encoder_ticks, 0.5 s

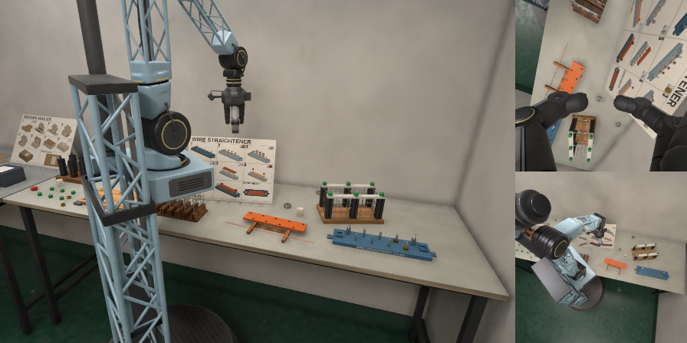R joints -13 -7 4 141 -1 46 -41, 395 103 352, 1 -1 -100, 52 85 0, 34, tips 0 -30 158, 30 124 157, 0 28 160, -30 124 157. Torso joints 576. Base. Camera -267 -939 653, 56 75 -36, 80 -59 2
1897,1972,2096,3647,2041,2566,1584,34,0,-30,158,30,124,157,0,28,160,-30,124,157,576,0,0,2048

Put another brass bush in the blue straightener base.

1699,1985,2245,3656,2071,2544,1843,34,0,-30,158,30,124,157,0,27,160,-30,124,157,576,0,0,2048
